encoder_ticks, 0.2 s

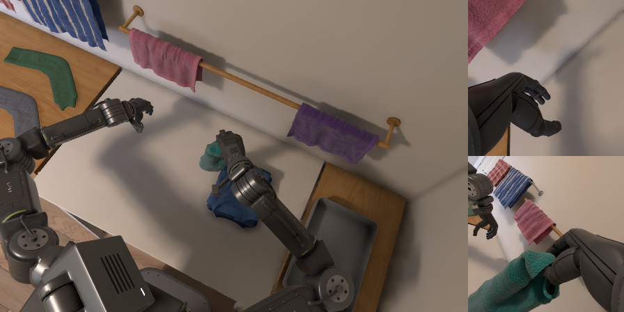R joints 76 44 -69 119 50 -45 39, 534 -11 1116, 37 37 -85, 60 60 52, 6, tips 8 35 102, 14 53 105, 4 55 106, -11 50 104, -23 47 92. L joints 60 59 -67 97 49 -57 43, 596 307 921, 5 0 -100, -100 0 -5, 39, tips 12 -14 105, 18 -65 105, 3 -65 105, -11 -66 102, -23 -67 92. Torso joints 730. Base. Camera 118 -180 1999, 41 12 -90, 44 -90 8
2918,2553,1265,3404,2613,1535,2496,6,8,35,102,14,53,105,4,55,106,-11,50,104,-23,47,92,2730,2722,1289,3147,2606,1401,2534,39,12,-14,105,18,-65,105,3,-65,105,-11,-66,102,-23,-67,92,730,0,0,2048

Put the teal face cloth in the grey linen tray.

2909,2614,1289,3449,2585,1489,2546,0,17,59,90,16,34,98,3,44,101,-11,47,102,-23,47,92,2730,2722,1289,3147,2606,1400,2534,39,13,-14,105,18,-65,105,3,-65,105,-11,-65,102,-23,-67,92,730,0,0,2048
